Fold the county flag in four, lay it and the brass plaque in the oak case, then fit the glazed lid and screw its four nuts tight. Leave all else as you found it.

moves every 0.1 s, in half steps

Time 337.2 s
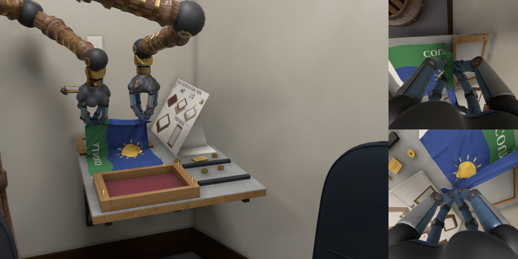C517 R448605651500600501440499580000t500496678i512500679m505512677r489502680e493503560 L397605629480591536412467535004t500512675i510499674m501488674r490501673e332502658

R512528459499484498500 L511528455497502497500
R512526459500484500500 L513530454497500497500
R514526458500484500500 L513528454496500495500
R512526459500484500500 L513528452496500495500
R511526461500484500500e505500475 L512528457496500495500e520520477
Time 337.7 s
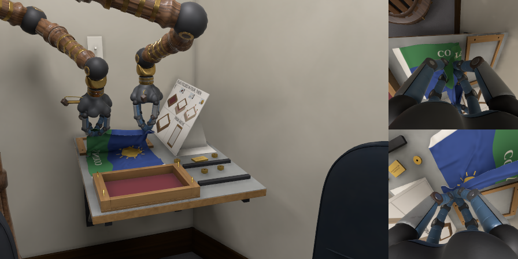C517 R452614639500600500427500569000t500496678i512500679m505512677r489502680e494505552 L402614616483593533411471536004t500512675i510499674m501488674r490501673e337509652

R510524465500486500500e504498480 L511524461497502497500
R506512477 L505514475
R500502492 L500504487498500499500
hold
hold
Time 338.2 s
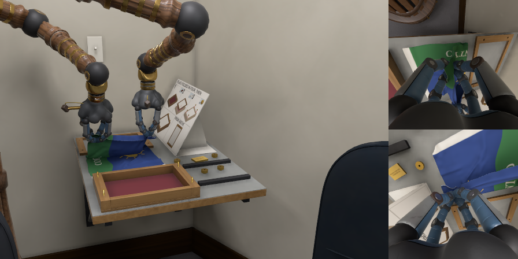C517 R453617634500600500423500564000t500496678i512500679m505512677r489502680e495504548 L404617611485594531411473537004t500512675i510499674m501488674r490501673e339511649

hold
hold
R503504489500514500500 L502506485
R506512477499530498500 L505512475499502498500
R508516472501538498500 L506514471499502496500
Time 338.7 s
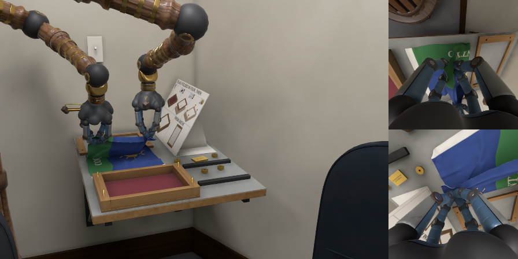C517 R454619632500600500431500572000t500496678i512500679m505512677r489502680e495506545 L405619608485594531411474538004t500512675i510499674m501488674r490501673e341512647

R509514474502538499500 L506516471497500497500
R507514475500538500500 L505516469
R507516475498538501500 L505516469498500499500
R508518477499534498500 L506518473497500497500
R508518477499528498500e493518477 L504520474
